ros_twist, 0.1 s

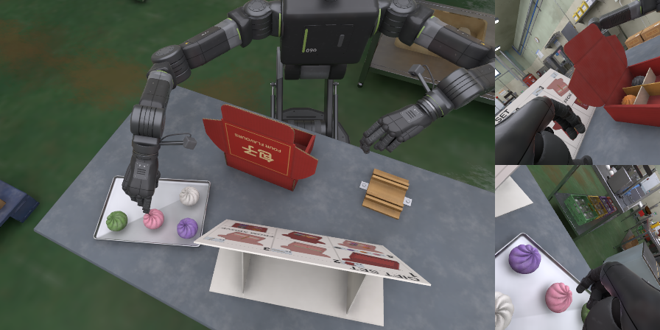R 661 -495 85, -3 -20 -98, 99 -10 -1, 40, tips 15 9 125, 15 84 125, 6 44 74, -10 40 66, -22 39 60. L 546 77 162, 19 -37 -91, -40 82 -42, 31, tips 15 -24 124, 23 -69 125, 6 -70 125, -10 -40 66, -22 -39 59. Base. Camera 1025 -185 857, -52 -6 -85, -4 100 -5

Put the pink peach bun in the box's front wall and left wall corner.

right_twist: {linear: {x: 0.076, y: -0.025, z: -0.070}, angular: {x: 0.04, y: -0.01, z: -0.13}}
right_gripper: {position: 0.040}
right_thumb: {thumb_x: 0.000, thumb_y: 0.000, thumb_z: 0.000}
right_index: {index_x: 0.000, index_y: 0.000, index_z: 0.000}
right_middle: {middle_x: 0.000, middle_y: 0.000, middle_z: 0.000}
right_ring: {ring_x: 0.000, ring_y: 0.000, ring_z: 0.000}
right_little: {little_x: 0.000, little_y: 0.000, little_z: 0.000}
left_twist: {linear: {x: 0.002, y: 0.003, z: -0.001}, angular: {x: 0.00, y: 0.00, z: 0.00}}
left_gripper: {position: 0.031}
left_thumb: {thumb_x: 0.000, thumb_y: 0.000, thumb_z: 0.000}
left_index: {index_x: 0.000, index_y: 0.000, index_z: 0.000}
left_middle: {middle_x: 0.000, middle_y: 0.000, middle_z: 0.000}
left_ring: {ring_x: 0.000, ring_y: 0.000, ring_z: 0.000}
left_little: {little_x: 0.000, little_y: 0.000, little_z: 0.000}
cmd_vel: {linear: {x: 0.000, y: 0.000}, angular: {z: 0.00}}
